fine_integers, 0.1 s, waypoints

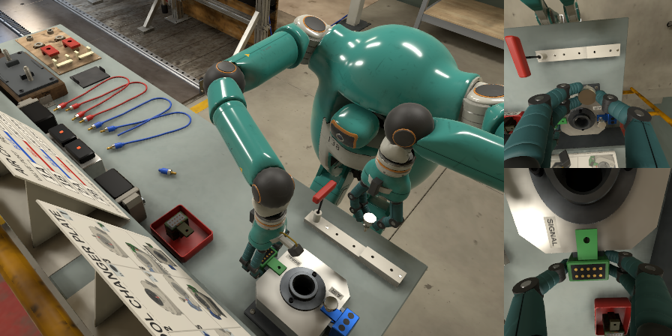R 521 15 77, 0 0 -100, 100 -5 0, 46, tips 0 -31 145, 12 32 146, -12 32 146. L 374 158 203, 0 1 -100, 18 98 1, 16, tips 0 18 145, 12 -15 147, -12 -15 146. Base. Camera 890 249 803, -55 -43 -72, -64 77 4
52108,1546,7670,-22780,-21590,-8,4558,0,-3108,14481,1152,3160,14622,-1152,3159,14629,37432,15792,20262,2873,31270,197,1593,0,1770,14518,1152,-1525,14679,-1152,-1541,14627,0,0,0

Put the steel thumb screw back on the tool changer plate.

52124,1544,7252,-22802,-21627,102,3075,0,-207,13445,1152,744,13925,-1151,745,13931,37464,15733,20379,2873,31269,197,155,0,-511,13433,1152,471,13782,-1152,-34,14025,-82,-15,-1
